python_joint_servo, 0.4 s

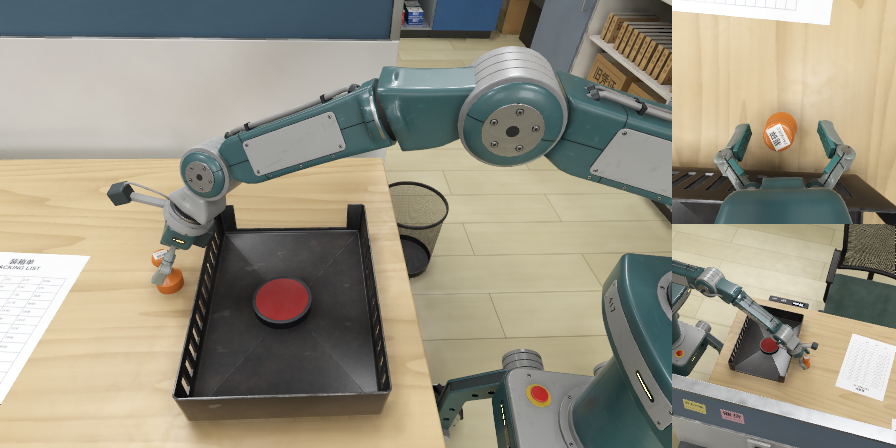R joints 4 70 47 17 33 150, 815 -22 47, 52 13 -84, 23 -97 0, 70. Base. Camera 509 416 563, 7 -74 -67, -99 -11 3
arm.servo_j([0.070, 1.228, 0.812, 0.305, 0.576, 2.626])
arm.gripper.move(0.070)
base.move(0.000, 0.000, 0.000)

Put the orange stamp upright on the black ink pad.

arm.servo_j([0.065, 1.224, 0.815, 0.301, 0.572, 2.633])
